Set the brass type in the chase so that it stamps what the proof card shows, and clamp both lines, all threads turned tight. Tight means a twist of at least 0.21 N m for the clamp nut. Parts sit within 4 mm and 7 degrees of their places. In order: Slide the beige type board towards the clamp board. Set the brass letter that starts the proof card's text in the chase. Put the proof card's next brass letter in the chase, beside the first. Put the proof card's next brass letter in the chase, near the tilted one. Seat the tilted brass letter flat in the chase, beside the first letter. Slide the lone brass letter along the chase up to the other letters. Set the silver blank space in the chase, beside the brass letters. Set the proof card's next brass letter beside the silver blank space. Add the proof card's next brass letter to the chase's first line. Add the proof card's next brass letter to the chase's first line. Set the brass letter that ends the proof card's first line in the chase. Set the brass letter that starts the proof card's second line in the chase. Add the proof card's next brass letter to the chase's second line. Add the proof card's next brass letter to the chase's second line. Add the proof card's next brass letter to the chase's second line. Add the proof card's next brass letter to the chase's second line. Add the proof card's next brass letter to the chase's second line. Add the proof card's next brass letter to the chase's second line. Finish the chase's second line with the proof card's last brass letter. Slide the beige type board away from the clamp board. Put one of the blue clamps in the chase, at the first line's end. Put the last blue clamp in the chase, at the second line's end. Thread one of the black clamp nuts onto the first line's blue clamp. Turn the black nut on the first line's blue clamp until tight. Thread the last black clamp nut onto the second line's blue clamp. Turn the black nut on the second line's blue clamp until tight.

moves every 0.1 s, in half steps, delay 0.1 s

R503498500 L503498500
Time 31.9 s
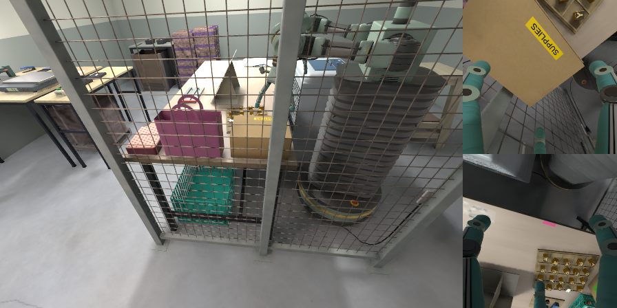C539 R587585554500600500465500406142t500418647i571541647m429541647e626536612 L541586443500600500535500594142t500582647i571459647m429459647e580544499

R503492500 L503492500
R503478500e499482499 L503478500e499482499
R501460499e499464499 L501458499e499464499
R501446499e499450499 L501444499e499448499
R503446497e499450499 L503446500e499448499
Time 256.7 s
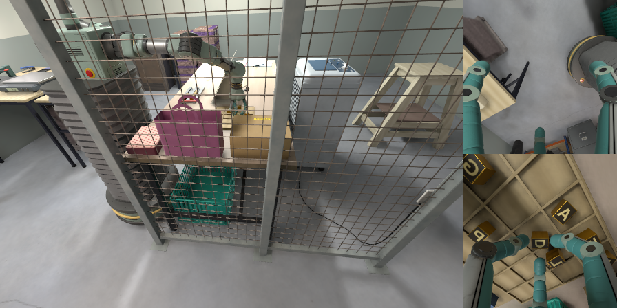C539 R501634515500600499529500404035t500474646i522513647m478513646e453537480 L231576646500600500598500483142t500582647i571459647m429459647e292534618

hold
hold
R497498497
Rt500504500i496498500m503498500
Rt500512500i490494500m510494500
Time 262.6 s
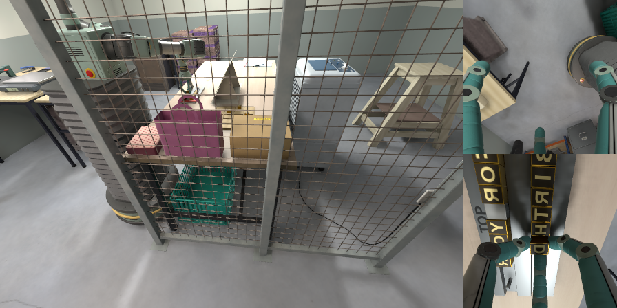C539 R409633616500600500418500557019t500479646i517510646m490506643e446553559 L231576646500600500598500483142t500582647i571459647m429459647e292534618

R497502494
R498498493t500514494i486488492m503497499
R497498492t500505498i496494497m501499499
Rt500499500i501500500m499500500
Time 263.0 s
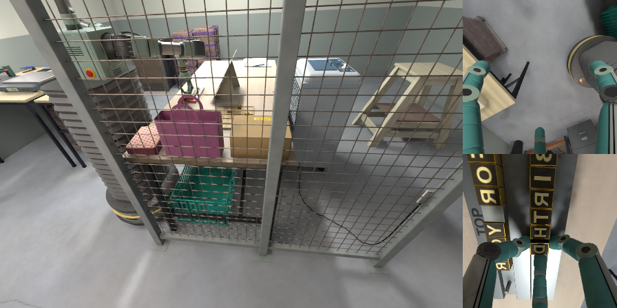C539 R409634615500600500418500557019t500479646i517511646m490506643e446553559 L231576646500600500598500483142t500582647i571459647m429459647e292534618

Rt500498500i503500500m499501500
Rt500497500i503501500m497502500
Rt500496500i504501500m497502500
hold
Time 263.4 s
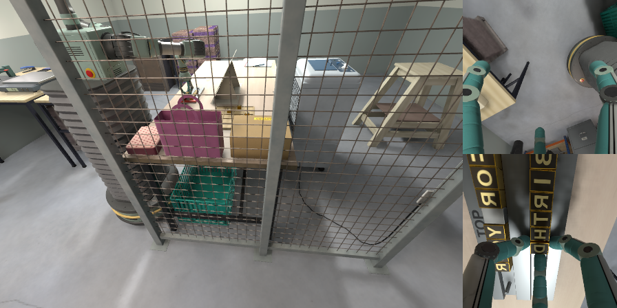C539 R409634615500600500418500557025t500476646i519512646m488507643e446553558 L231576646500600500598500483142t500582647i571459647m429459647e292534618

Rt500497500i503501500
hold
Rt500498500
Ri502500501
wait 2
R499490499t500501501
R499482499t500502500
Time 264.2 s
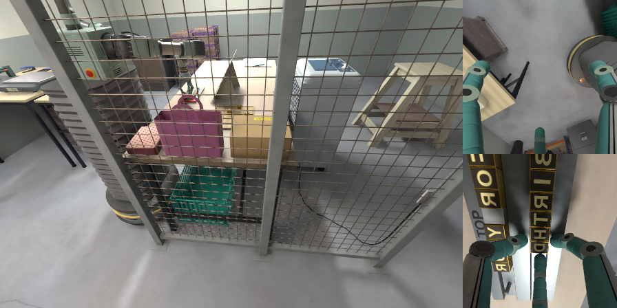C539 R409634614500600500418500557030t500472646i522513646m486508644e446553558 L231576646500600500598500483142t500582647i571459647m429459647e292534618

R499468499m499501500
R500456494i500501500m495503502
R505458474500498500500m493503502e512472484
R513466449i499500499m494503502
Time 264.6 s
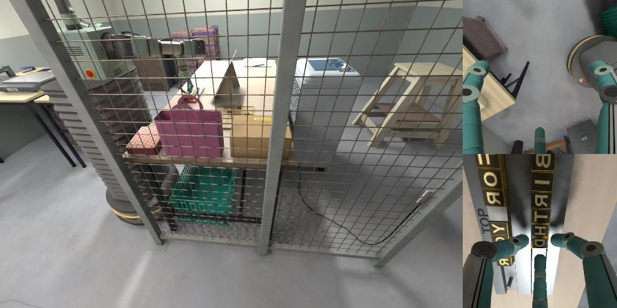C539 R409630614500600500418500557031t500474646i523513647m485509644e447551558 L231576646500600500598500483142t500582647i571459647m429459647e292534618

R525480410500496500500m496502501
R535488378500496500500m497502501
R544496356500494500500
R550496348500494500500
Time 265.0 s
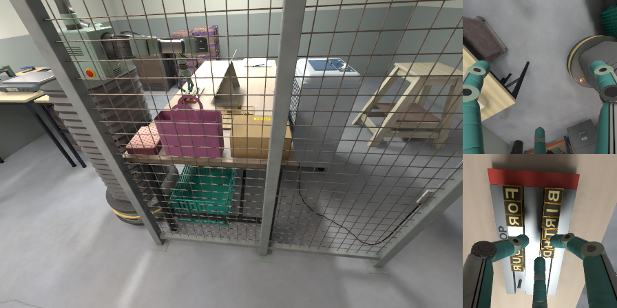C539 R414626599500600500417500555035t500474646i522513646m478512646e455547541 L231576646500600500598500483142t500582647i571459647m429459647e292534618

R557498349500494500500
R563498349500494500500
R567498353499494499500
R573496356497494500500
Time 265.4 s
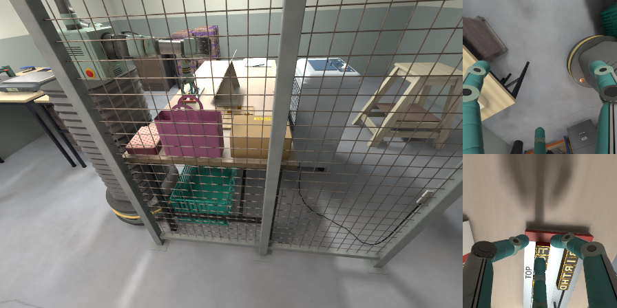C539 R425626574500600501415499552036t500474646i522513646m478513646e459543513 L231576646500600500598500483142t500582647i571459647m429459647e292534618

R581496362497494500500
R591496366499494501500e472466345
R600498374500492500500
R609498382
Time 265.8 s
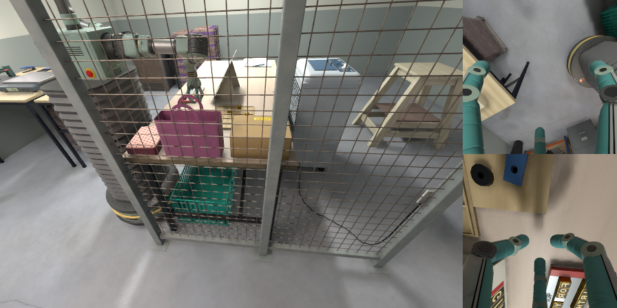C539 R439626551499600500413500549036t500474646i522513646m478513646e455537486 L231576646500600500598500483142t500582647i571459647m429459647e292534618

R617498391500494500500
R626496399500494500500e466476428
R634496413501492499500e477486455
R640496424e487494476
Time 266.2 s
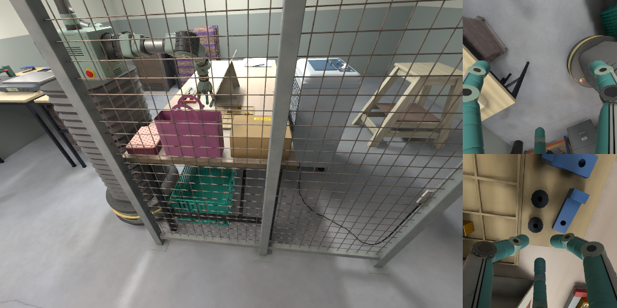C539 R460626533499600500411499546036t500474646i522513646m478513646e449532471 L231576646500600500598500483142t500582647i571459647m429459647e292534618

R648498437500494497500e503502506
R653496448499494499500e513514524
R655496461499492499500
R654498471499492499500
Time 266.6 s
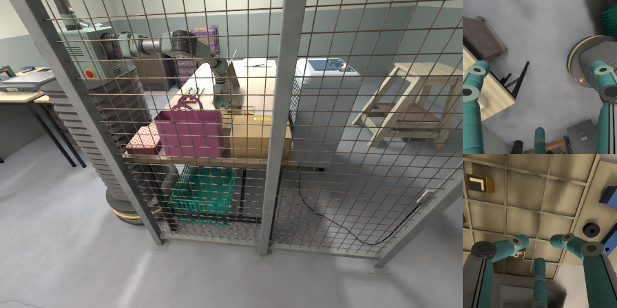C539 R485626523499600500410499543036t500474646i522513646m478513646e450534474 L231576646500600500598500483142t500582647i571459647m429459647e292534618

R645502482
R633504489500494497500
R599504496
R565502499
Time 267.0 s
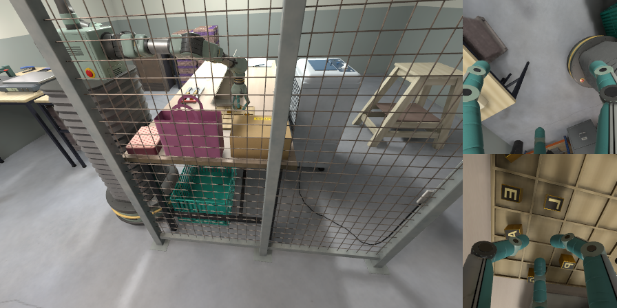C539 R510627520498600500408499540036t500474646i522513646m478513646e456538489 L231576646500600500598500483142t500582647i571459647m429459647e292534618

R531498500500498497500
hold
hold
hold
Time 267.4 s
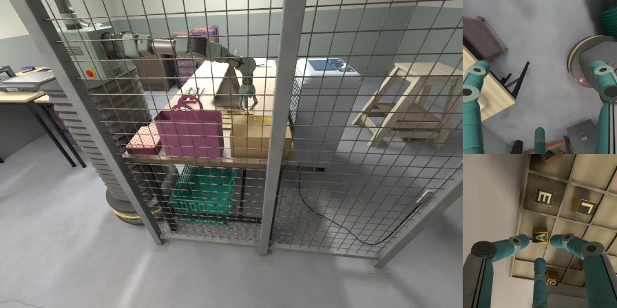C539 R516628520499600500408499538036t500474646i522513646m478513646e457540494 L231576646500600500598500483142t500582647i571459647m429459647e292534618

hold
hold
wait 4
R496504499
R496514499500502500500
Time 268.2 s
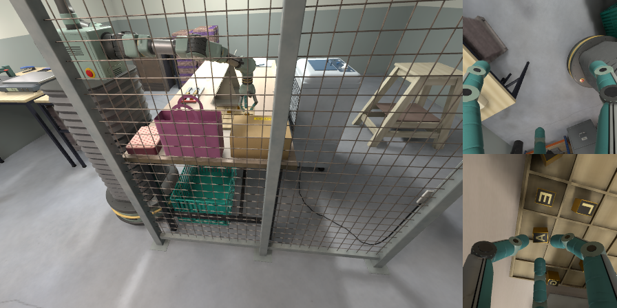C539 R516628520500600500408500538036t500474646i522513646m478513646e457540494 L231576646500600500598500483142t500582647i571459647m429459647e292534618

R496526499
R496532499
R496528499
R497520497
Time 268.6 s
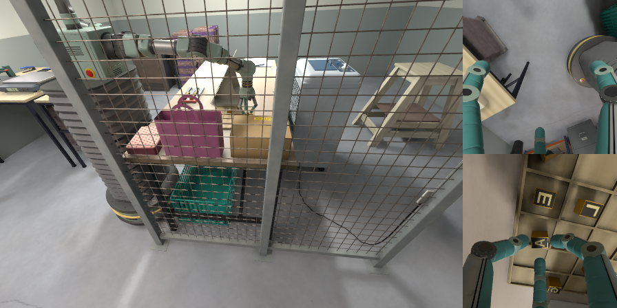C539 R516633520500600500408500539036t500474646i522513646m478513646e458541497 L231576646500600500598500483142t500582647i571459647m429459647e292534618

R497510497
hold
hold
Rt500504500i497498500m503498500
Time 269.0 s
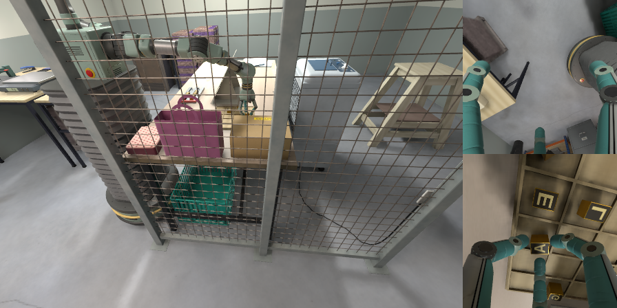C539 R516635520500600500408500539036t500474646i522513646m478513646e458542498 L231576646500600500598500483142t500582647i571459647m429459647e292534618

Rt500511500i491495500m510494500
Rt500511500i491495500
Rt500501499i498498499m502499499
Rt500506495i491492493m506497495
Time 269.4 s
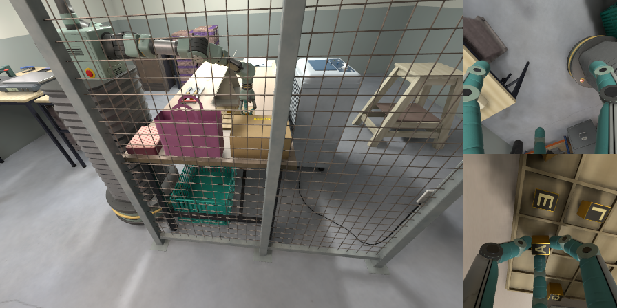C539 R516635520500600500408500539024t500479648i518513648m486508646e458542498 L231576646500600500598500483142t500582647i571459647m429459647e292534618

Rt500512492i484487488m512493491
Rt500514493i483487489m513492491
Rt500516493i484486491m511494494
Rt500511496i491489495m504498499
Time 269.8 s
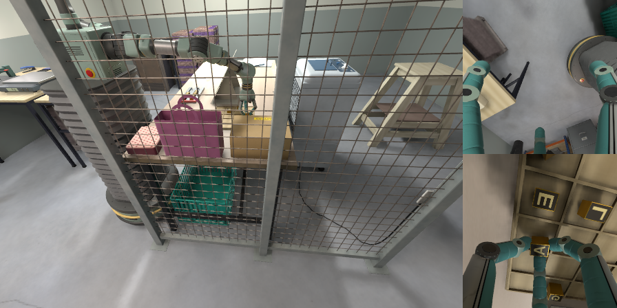C539 R516635520500600500408500539019t500479646i516512645m489506642e458542498 L231576646500600500598500483142t500582647i571459647m429459647e292534618

hold
Ri490488494
hold
hold
R497486500
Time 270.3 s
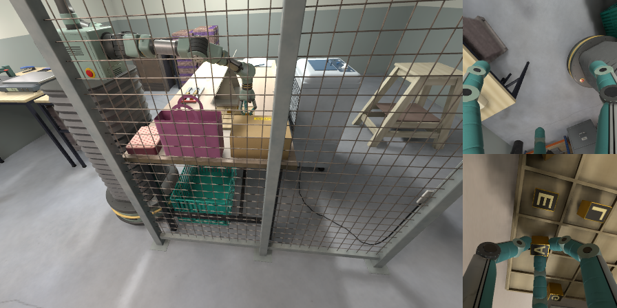C539 R516635520500600500408500539020t500479646i517512646m489507643e458542498 L231576646500600500598500483142t500582647i571459647m429459647e292534618

R496476499i491487494m505497497
R496458499
R490446499
R470446499t500512495i489487493m505497497e486486448
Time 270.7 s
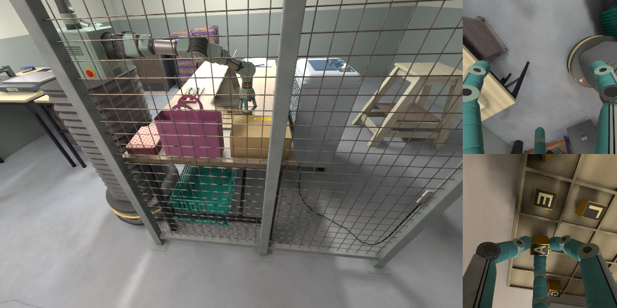C539 R516632520500600500408500539020t500479646i517511646m489506643e457540494 L231576646500600500598500483142t500582647i571459647m429459647e292534618

R443456501500502500500t500514494i487485492m507496497e482486430
R410474504500504500500t500516493i486484490m509495495e472482417
R383486506t500516492i485483489
R357492512500506500500
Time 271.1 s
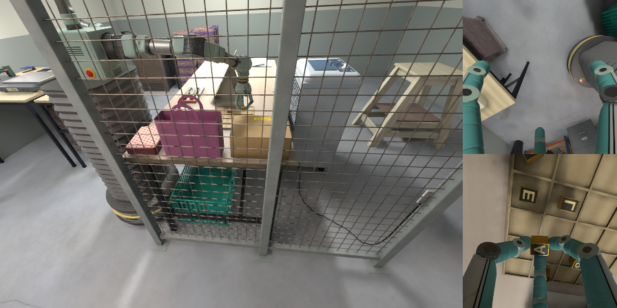C539 R506625521500600500409500540019t500479646i517511646m490506643e453537480 L231576646500600500598500483142t500582647i571459647m429459647e292534618

R342494519500506500500m508495495
R334496531501508501500e474484449
R332496541501506501500e481492465
R334498551501508501500e493500487
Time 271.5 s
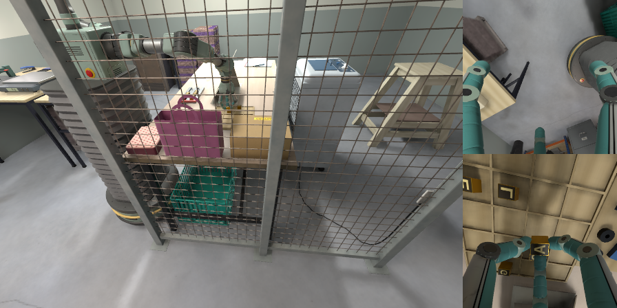C539 R480625524501600500410501544019t500479646i517511646m490506643e448533469 L231576646500600500598500483142t500582647i571459647m429459647e292534618

R337496562e506506508
R344496575500508503500
R351496587500508503500
R362496600501508501500
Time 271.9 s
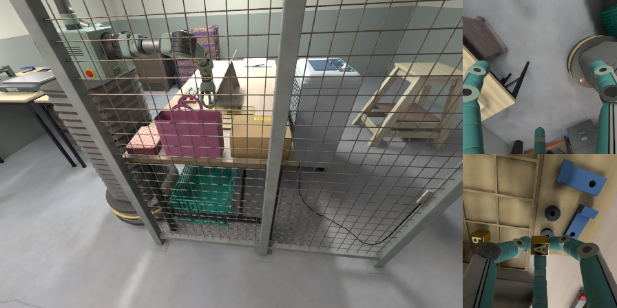C539 R453625535500600500412500547019t500479646i517511646m490506643e450534474 L231576646500600500598500483142t500582647i571459647m429459647e292534618

R370496608501508501500i485482489m507495496
R383496621500508500500
R393496630500508500500
R406496640500506500500
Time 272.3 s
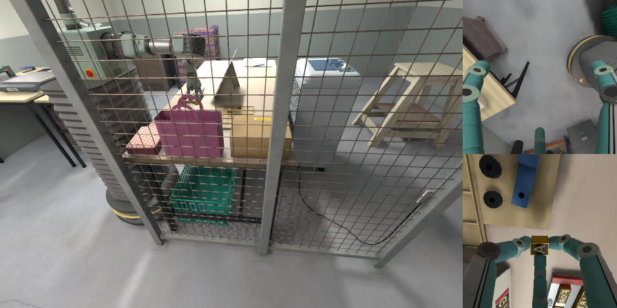C539 R432625553500600500414500551019t500479646i518510646m490506643e458540498 L231576646500600500598500483142t500582647i571459647m429459647e292534618

R416496647501506501500
R429496654501506501500e492526690
R439496658501508501500e479518680
R450498661500508500500m505495497e466516670
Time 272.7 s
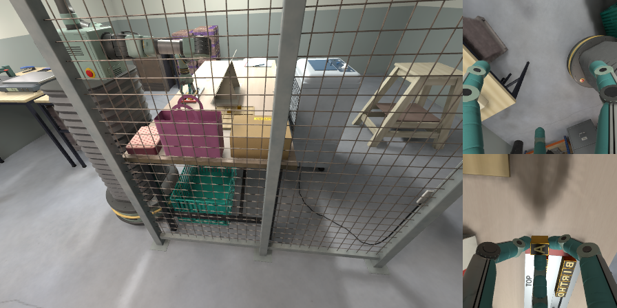C539 R418625579500600500416500554019t500479646i518510646m490506643e458545529 L231576646500600500598500483142t500582647i571459647m429459647e292534618

R460498662500508500500e454514659
R470502657501506501500e447516644
R478506649503506500500e444514627
R485506616
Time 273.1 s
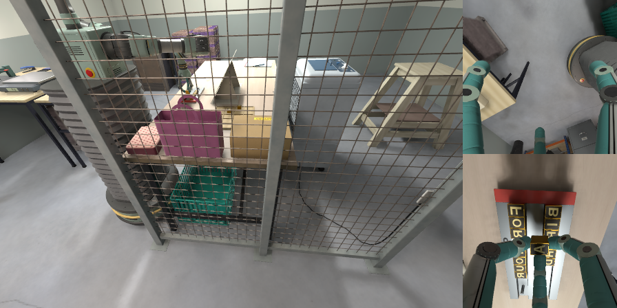C539 R411626606499600499418500558019t500479646i518510646m490506643e450547553 L231576646500600500598500483142t500582647i571459647m429459647e292534618

R490504577503504500500
R494500538
Ri485481488m505496497
hold
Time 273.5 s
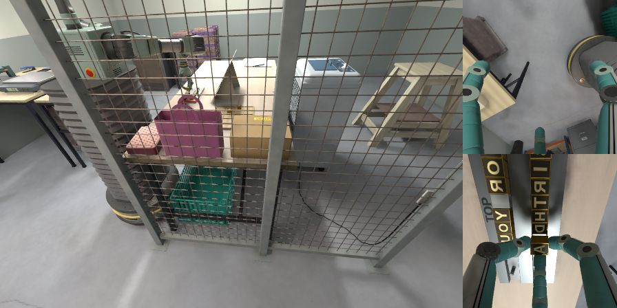C539 R409627619499600500420499560019t500479646i518510646m490506643e445548561 L231576646500600500598500483142t500582647i571459647m429459647e293534618

hold
R499498499
hold
R500500500
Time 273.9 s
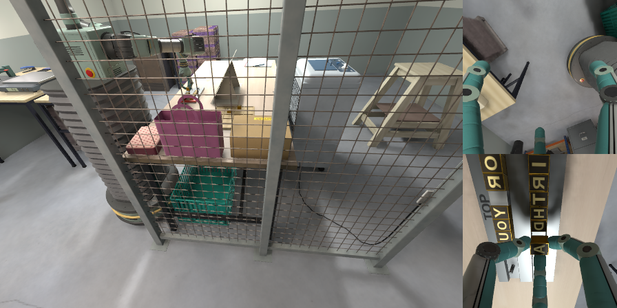C539 R409627620499600500420499560019t500479646i518510646m490506643e445548561 L231576646500600500598500483142t500582647i571459647m429459647e293534618

R500506503499498499500
R500514503499496499500m504496497
R499524501
R499528501
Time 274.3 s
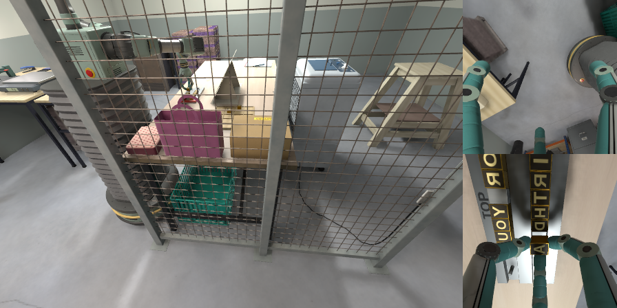C539 R410629620500600500419500559019t500479646i518510646m490506643e445549562 L231576646500600500598500483142t500582647i571459647m429459647e292534618

R499526499
R499518499t501517492m503496498
R499512496
hold
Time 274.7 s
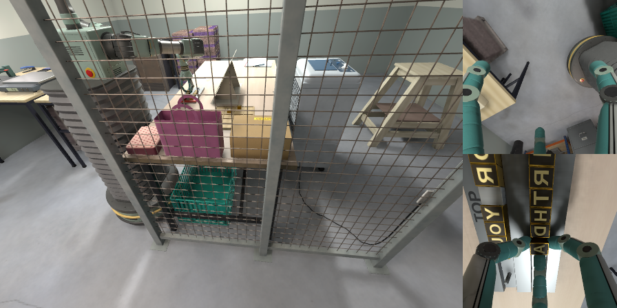C539 R410634620500600500419500558019t500479646i518510646m490506643e444552563 L231576646500600500598500483142t500582647i571459647m429459647e292534618

R497500494
R497498492t500511495i489490493m502498498
Rt500503499i498497499m501500500
Rt500499500i501500500m499501500
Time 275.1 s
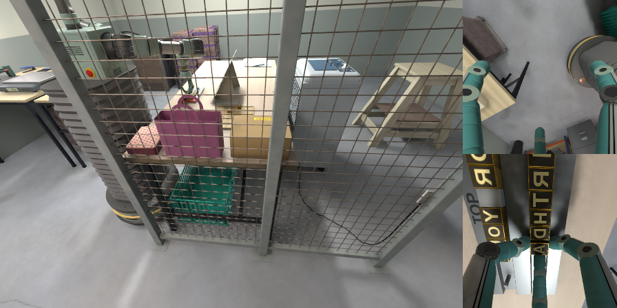C539 R410634620500600500419500558020t500478646i518511646m489506643e444552562 L231576646500600500598500483142t500582647i571459647m429459647e292534618

Rt500497500i502500500m498501500
Rt500496500i503500500m497501500
hold
Ri502500500
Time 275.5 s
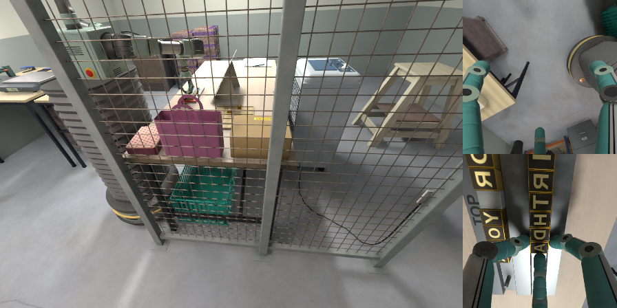C539 R410634619500600500419500558026t500475646i520512646m487507643e444552562 L231576646500600500598500483142t500582647i571459647m429459647e292534618

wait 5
R500498497
R501500499i501501500
hold
hold
Rt500498501
hold
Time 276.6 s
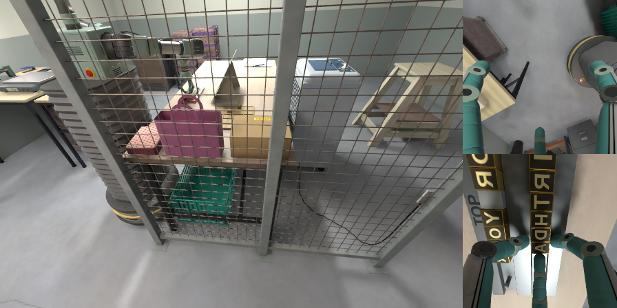C539 R410634619500600500419500558028t500475646i522512646m486508643e444552562 L231576646500600500598500483142t500582647i571459647m429459647e292534618

hold
R499492499
R499484499i500499500
R499468499i499499500
R498456493t500501500m497502501
R502454475500494500500t500502500
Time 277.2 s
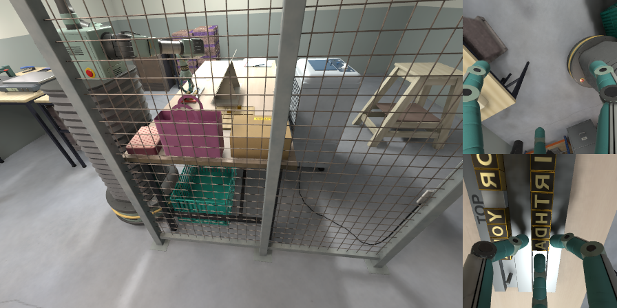C539 R410631619500600500419500558029t500473647i521512646m486508644e445550561 L231576646500600499598500483142t500582647i571459647m429459647e292534618

R508464446500486500500t500501500i501501501m495503502
R518478406500472500500m495503502
R529490372500462500500m495503502
R539496348500456500500
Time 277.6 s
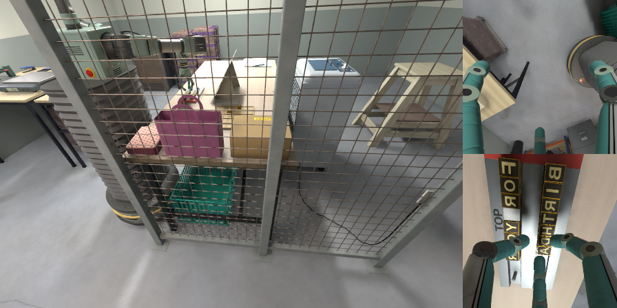C539 R413626607500600500412500547033t500475647i522512647m480511646e451547550 L231576646500600499598500483142t500582647i571459647m429459647e292534618

R544498339500454500500
R550498337500452500500m499501500
R554496341499452499500
R561496345499452499500m499501500
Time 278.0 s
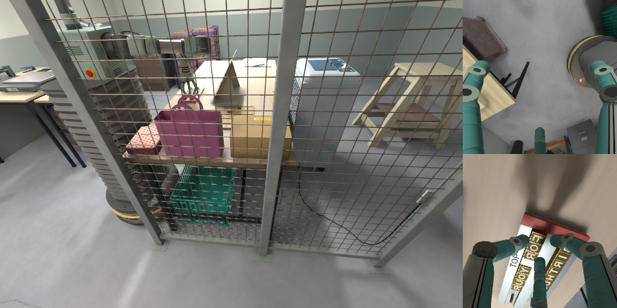C539 R422627580500600501402500521034t500474647i522512647m478512646e458544524 L231576646500600500598500483142t500582647i571459647m429459647e292534618

R567496348499452499500
R575498350499452499500e482474326
R583498352497452500500e468474329
R590498359500452500500e458476337
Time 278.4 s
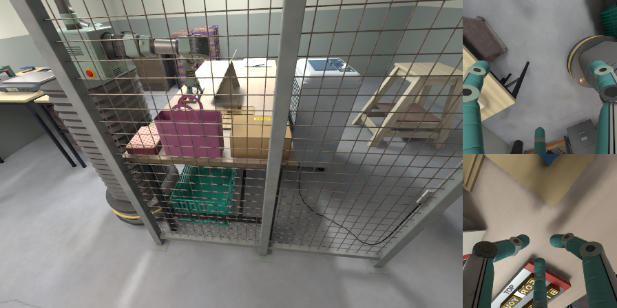C539 R435627555501600500400501493035t500474647i522512647m478513646e457540494 L231576646500600500598500483142t500582647i571459647m429459647e292534618

R594498363500450500500e447474351
R601498367500450500500
R605496371499450499500
R614496377499452499500
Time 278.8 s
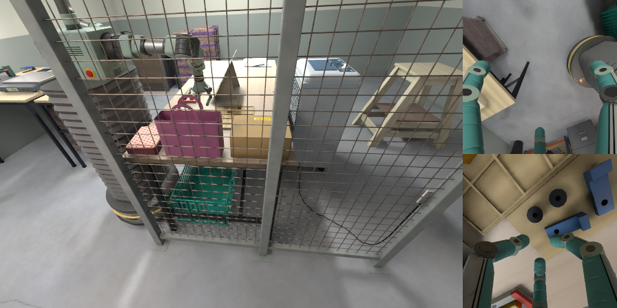C539 R452627532500600500406500465035t500474647i522512647m478513646e448534470 L231576646500600500598500483142t500582647i571459647m429459647e292534618

R620496382499452499500e464470445
R626496388499450499500e474476464
R628496393499450499500e486488480
R633496398500450497500e499494499
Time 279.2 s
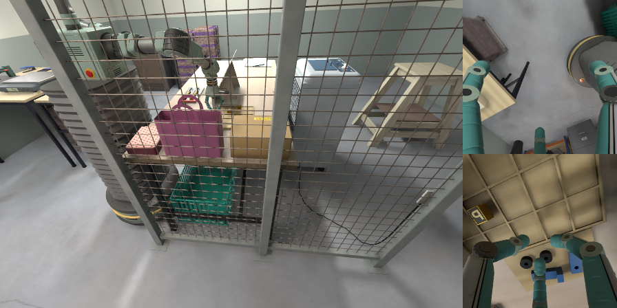C539 R471627515500600500417500444035t500474647i522512647m478513646e443530463 L231576646500600500598500483142t500582647i571459647m429459647e292534618

R636496403500450497500e507506510
R640498410500450497500e520518528
R640500416499452499500e530536543
R635502427499454499500
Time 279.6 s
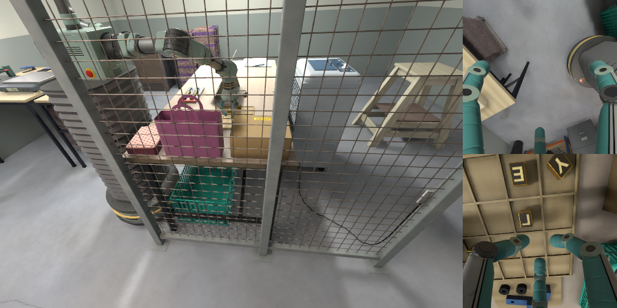C539 R497627498501600500439500421035t500474647i522512647m478513646e445532465 L231576646500600500598500483142t500582647i571459647m429459647e292534618

R623504436499460499500
R594502455500468497500
R563500469499478496500
R532496484
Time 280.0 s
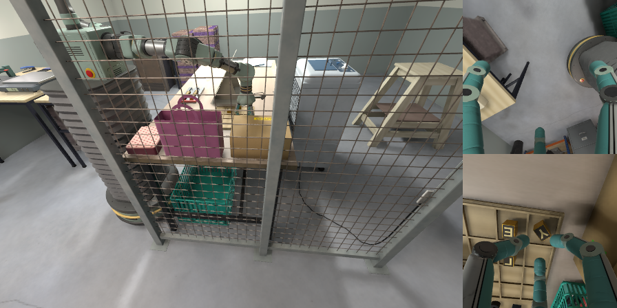C539 R514628490501600500455500411035t500474647i522512647m478513646e450538474 L231576646500600500598500483142t500582647i571459647m429459647e292534618

hold
hold
hold
hold
hold
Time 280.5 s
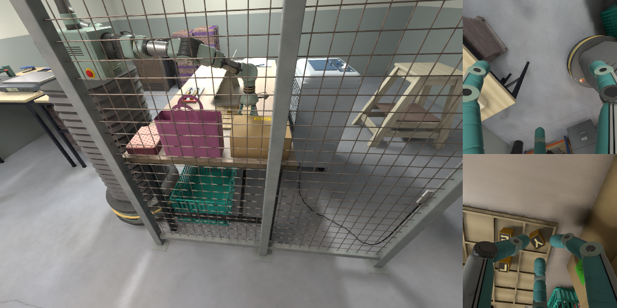C539 R517628488502600499458500409035t500474647i522512647m478513646e452540478 L231576646500600500598500483142t500582647i571459647m429459647e292534618

hold
R496496499
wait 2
R496496499
hold
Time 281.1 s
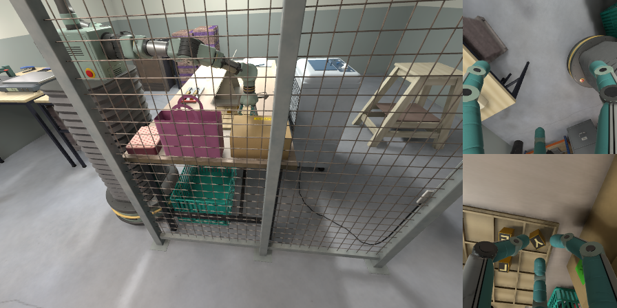C539 R517628489502600499458500409035t500474647i522512647m478513646e452540478 L231576646500600500598500483142t500582647i571459647m429459647e292534618

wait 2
R497504497
R497514497
R499526499
R497532500
R497528500
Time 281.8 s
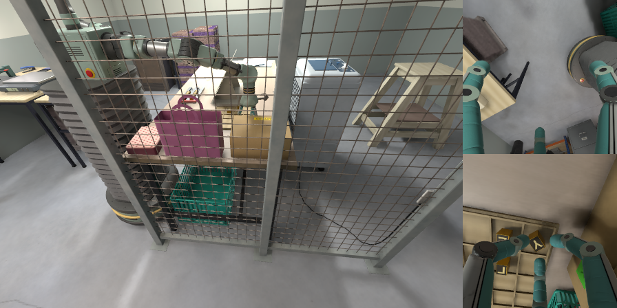C539 R517631488502600499458500409035t500474647i522512647m478513646e453542480 L231576646500600500598500483142t500582647i571459647m429459647e292534618

R499520499
hold
R497502500
hold
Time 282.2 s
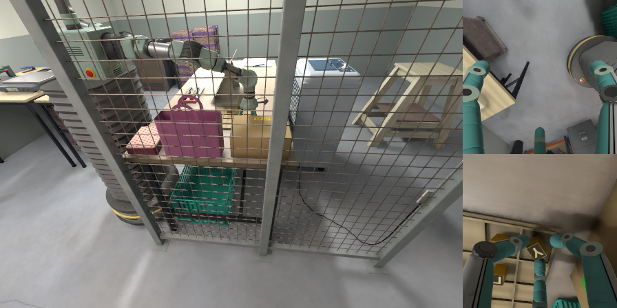C539 R517635488502600499458500409035t500474647i522512647m478513646e453544481 L231576646500600500598500483142t500582647i571459647m429459647e292534618

Rt500504500i496498500m503498500
Rt500512500i490494500m510494500
hold
R497496497t500502498i497499498m503498498
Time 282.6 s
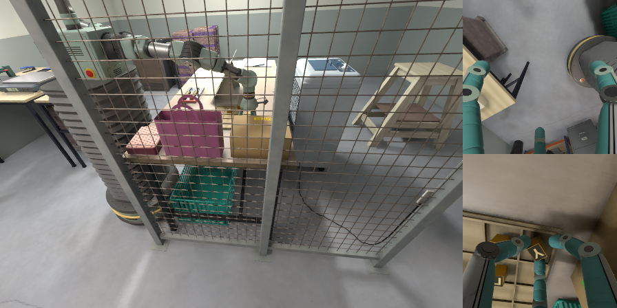C539 R517635489502600499458500409028t500478647i519511647m480512647e453544481 L231576646500600500598500483142t500582647i571459647m429459647e292534618

Rt500507495i493496494m510492493
Rt500513492i487493490m517487488
Rt500515492i487492491m517487489
Ri489494494
